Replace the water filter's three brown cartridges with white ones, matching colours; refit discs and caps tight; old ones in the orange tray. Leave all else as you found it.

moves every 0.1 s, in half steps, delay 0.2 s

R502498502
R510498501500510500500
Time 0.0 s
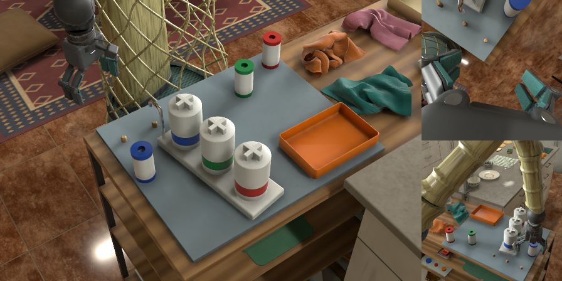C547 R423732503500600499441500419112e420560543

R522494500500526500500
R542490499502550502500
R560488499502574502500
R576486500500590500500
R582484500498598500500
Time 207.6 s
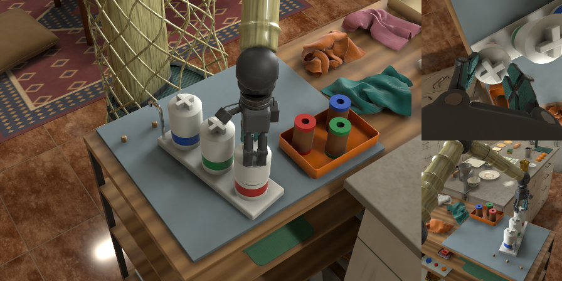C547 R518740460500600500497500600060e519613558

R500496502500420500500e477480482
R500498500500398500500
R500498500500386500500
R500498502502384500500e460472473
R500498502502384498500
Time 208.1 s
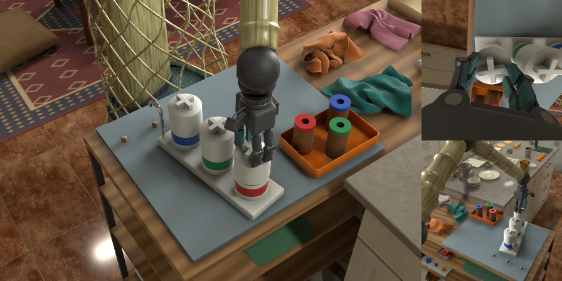C547 R518740460500600500435500576060e511606553

R502500500500384498500
R500498502500384500500e454476472
R500498502500384500500
R502498502500384500500
R500498502502384498500
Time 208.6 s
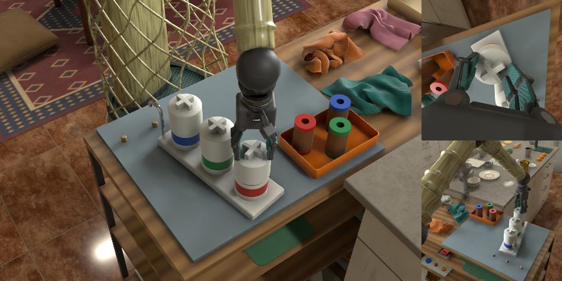C547 R518740460500600500401500488060e501600546

R500500502502386498500e446488470
R500498500500384500500
R502500502500384500500
R502498502500384500500
R500498500500386498500
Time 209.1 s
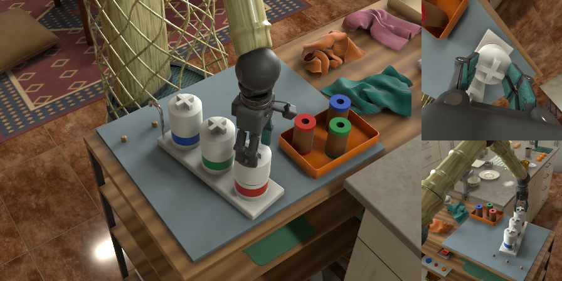C547 R518740460500600500465500407060e487596538

R500498500502386498500
R500500502502386500500
R500498502500384500500e446508474
R500498502500386498500
R500498502500388498500
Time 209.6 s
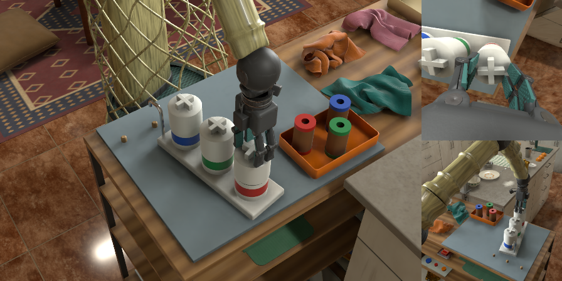C547 R518740460499600500574500433060e468597528

R500498502500408498500
R502498500500436500500
R502500502500466500500
hold
R500498502
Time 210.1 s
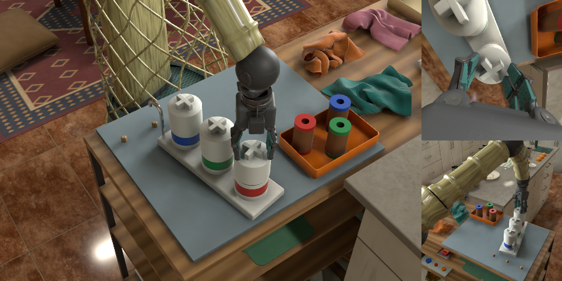C547 R518740459500600500600500506060e458600524

hold
hold
hold
R502498502500500500473
hold
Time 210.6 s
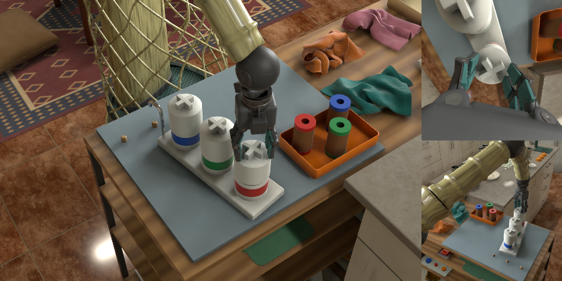C547 R518740459500600500599500511060e457600524

hold
hold
R502498500500512500500
R502498500500538500500
R504500502500568500500
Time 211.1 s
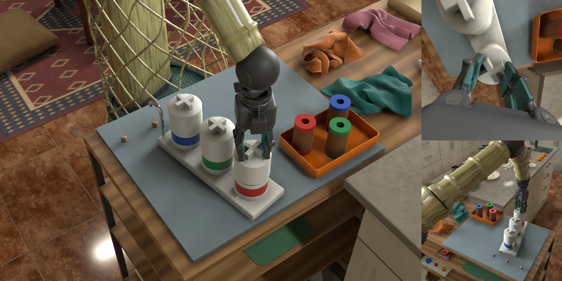C547 R518740460500600500600500510044e457600524

R504500502500596500500e552484524
R504500502500614500500
R502500502500620502500
R502500502500618502500
R502500502500620502500
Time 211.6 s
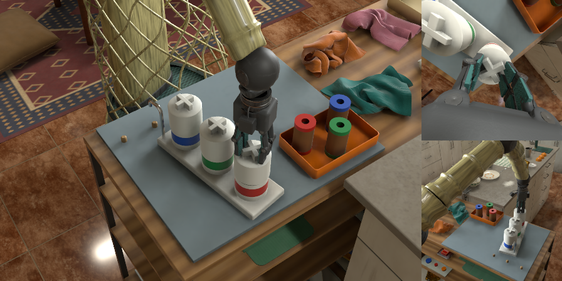C547 R518740460500600500577500436044e469597529

R502500502500620502500
R502500502500618502500
R502500502500620504500e573506538
R502500502500618504500
R502500502500618504500
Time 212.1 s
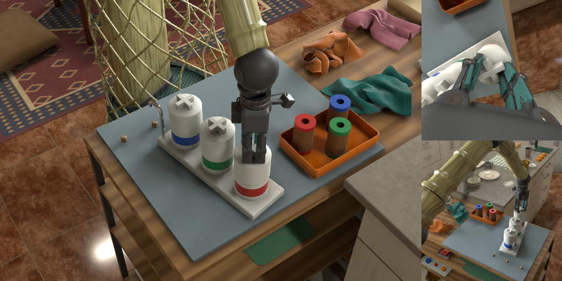C547 R518740460501600500488500401044e482596535

R502500502502618504500
R500500502502618504500e567526537
R502500502502618502500
R502500502502620502500
R502500502502618502500
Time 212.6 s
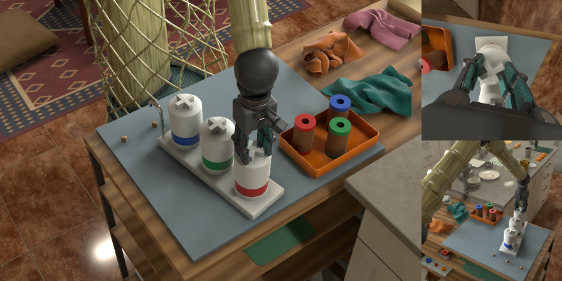C547 R518740460501600499403501477044e501600546

R502498502502606502500e552534530
R502498502502580502500
R502498502502550502516
R502498502502522502500
hold
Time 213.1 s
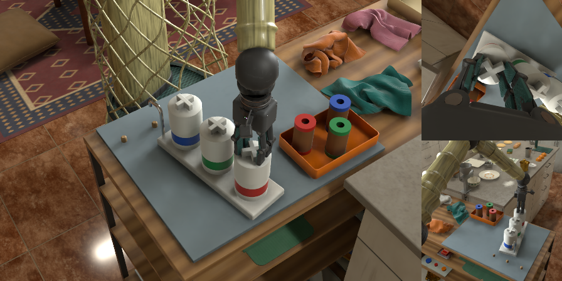C547 R518740460501600499420501560044e511606552

R498500500502500500500
R498500500502484500500
R498500500500448500500
R500498502500416500500
R500498502500394500500e462476475
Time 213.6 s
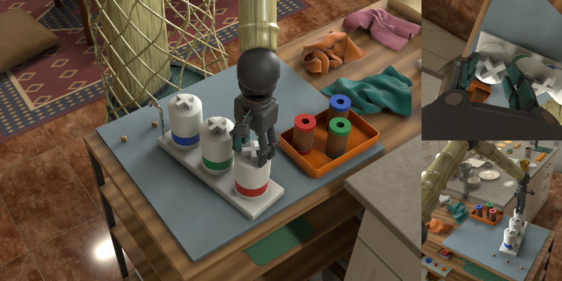C547 R518740460500600500424500565060e511607552

R500498502502384500500
R500498502502382500500
R500500502500380498500
R500500500500382498500e446482470
R500498500500382500500
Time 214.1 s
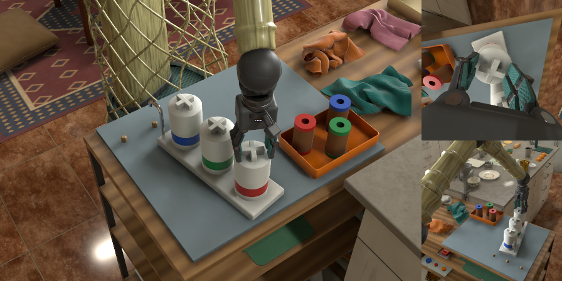C547 R518740460499600500403499475060e500600545

R502498502500382500500
R502498502502382498500
R500498502502382498500
R500498500500382498500e442498471
R502498502500382500500
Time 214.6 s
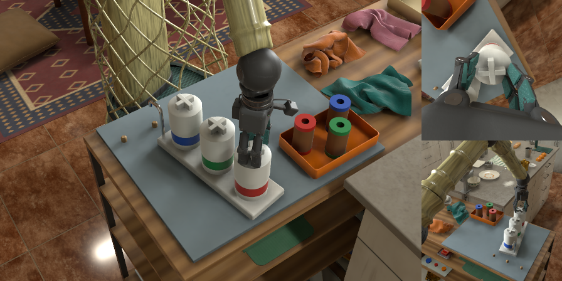C547 R518740460500600500480500402060e484597537

R502500502500392500500
R500498502500418498500
R498498502500450498500
R500498502500478500500
hold
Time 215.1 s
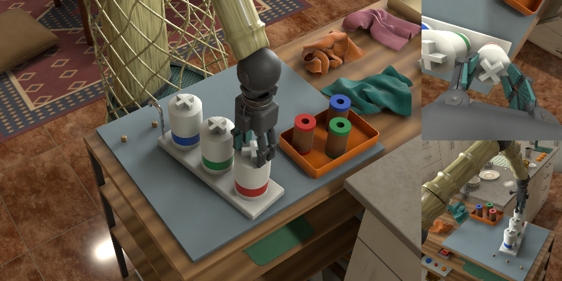C547 R518740460500600500575500433060e469597529

hold
hold
R498500500500502500473
R500500500
hold
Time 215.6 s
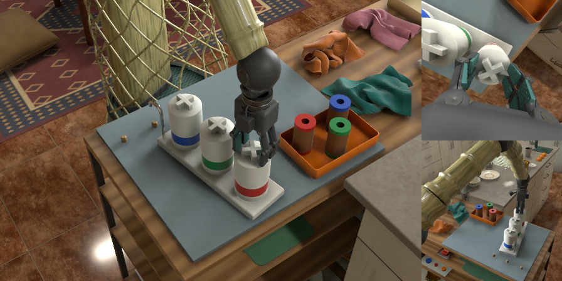C547 R518740460500600500578500438060e469597529

hold
hold
hold
R502498502500522500500
R502498502500568500500
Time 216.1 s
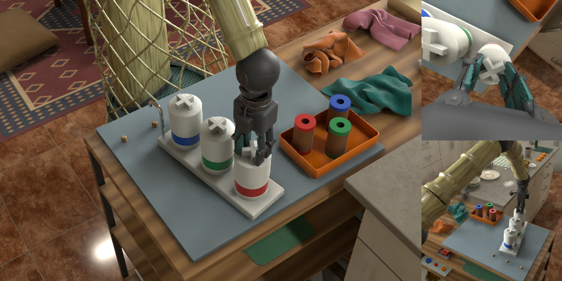C547 R518740460500600500578500437044e469598529

R502498502500604500500
R502498502498618500500
R502498502498620502500e569498536
R502498502498618502500
R502498502498620502500
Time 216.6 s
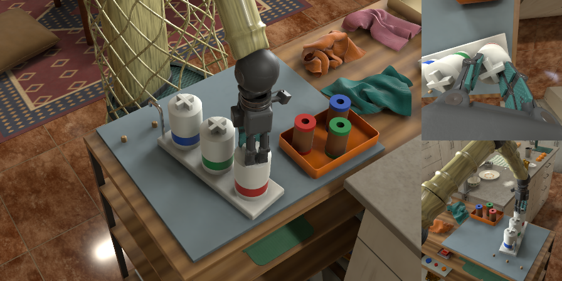C547 R518741460500600500511500401044e477597533

R502498502500618504500
R500498502500618504500e569516538
R500498502500620504500
R502498502500620504500
R500498502500620504500
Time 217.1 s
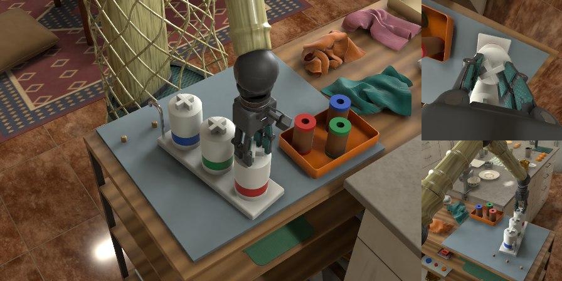C547 R518741460501600500410501456044e496599543

R500498502502618504500e561532537
R500498502502618504500
R500498502502616504500
R500498500502614504500
R500498500502614504500e546540530
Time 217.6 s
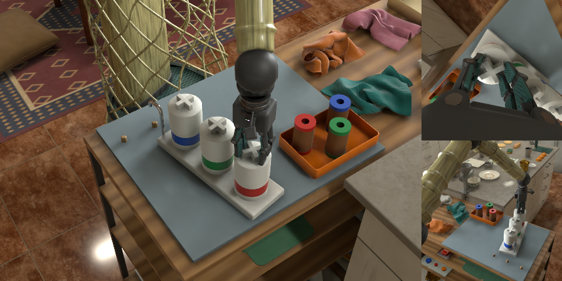C547 R518741460501600500415501553044e508604550

R500498500502614504500
R500498500502604504500
R500498500502580504500e528532520
R500496500502552504500
R502496500500540500500
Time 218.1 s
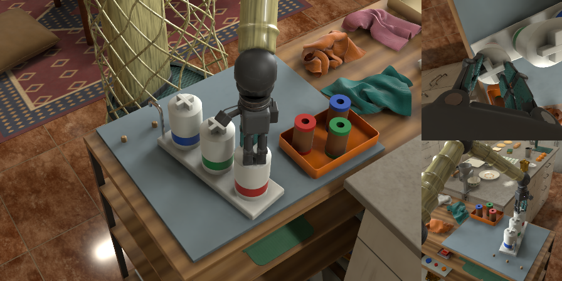C547 R518741460500600500501500600046e519614558

R502496500500530500500
R500498500500520500500
hold
hold
R500498500500510500511
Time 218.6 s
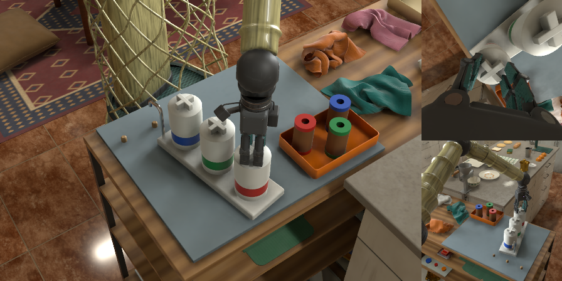C547 R518741460500600500516500599049e521616559

hold
hold
hold
R498494502500502500507
R500480502
